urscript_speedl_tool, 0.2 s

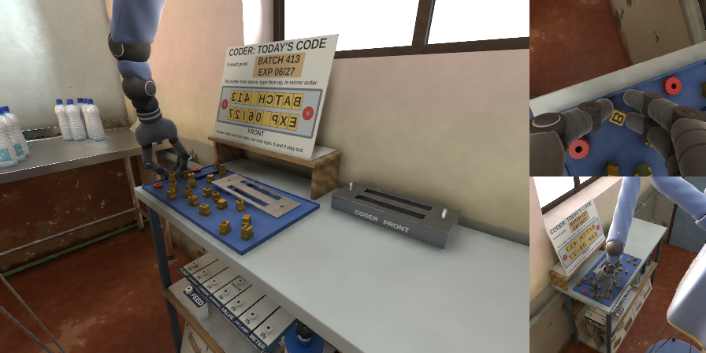R -300 278 779, 5 95 31, 91 -18 38, 12, tips 0 -17 177, 15 16 178, -15 20 178. Base. Camera 320, -1 36 93, 100 2 0

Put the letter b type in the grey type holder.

speedl(in_tool([0.000, 0.000, 0.000, 0.00, 0.00, 0.00]), a=5)
rq_move(244)
set_thumb([0.000, 0.022, -0.010])
set_index([0.000, -0.015, -0.007])
set_middle([0.000, -0.024, -0.011])
set_base([0.000, 0.000, 0.00])
